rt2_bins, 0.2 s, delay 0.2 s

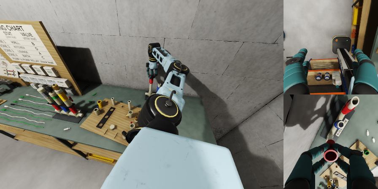R 177 -767 234, 1 1 -100, -58 82 0, 6, tips 19 -10 130, 19 12 130, -19 13 131, -19 -11 130. L 291 259 396, 0 0 -100, 0 -100 0, 112, tips 19 66 131, 19 -66 131, -19 -66 131, -19 66 131. Base. Head -74 43. Camera 74 -82 662, 20 -71 -68, -96 -27 0

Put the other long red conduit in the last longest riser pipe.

0 128 128 122 128 128 128 255 128 128 128 128 128 128 128 128 128 128 128 128 128 128 128 128 128 128 0 128 128 128 128 128 128 128 128 128 128 128 128 128 128 128 128 128
